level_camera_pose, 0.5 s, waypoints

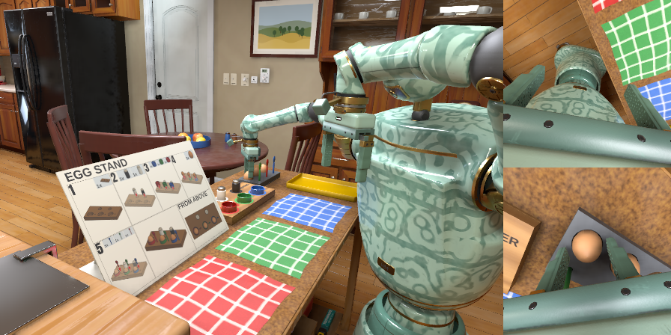R 4 421 1377, -1 100 0, -28 0 96, 52. L 203 189 681, 0 100 0, -37 0 93, 110. Base. Camera 1252, 1 28 96, 100 -4 0
R501605594499600500472500596052 L551547420500600500463500593110 B500500500

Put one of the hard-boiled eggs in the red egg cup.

R501607594499600500472500596052
